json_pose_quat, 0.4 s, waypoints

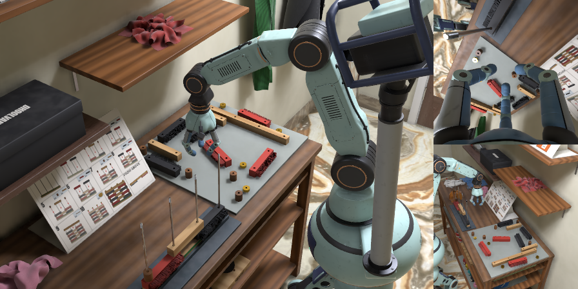R 429 -106 260, 0 0 -100, 93 -36 0, 38, tips 0 -27 147, 23 14 146, -23 14 146. Base. Camera 220 1181 1289, 10 -78 -61, -99 -12 -1
{"arm": {"position": [0.429, -0.106, 0.260], "rotation": [0.001, -0.823, -0.568, -0.003], "gripper": 0.038, "thumb": [0.000, -0.027, 0.147], "index": [0.023, 0.014, 0.146], "middle": [-0.023, 0.014, 0.146]}, "base": [0.000, 0.000, 0.000]}

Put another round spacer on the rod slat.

{"arm": {"position": [0.371, -0.213, 0.146], "rotation": [-0.004, -0.796, -0.606, 0.000], "index": [0.023, 0.013, 0.146], "middle": [-0.024, 0.014, 0.146]}}
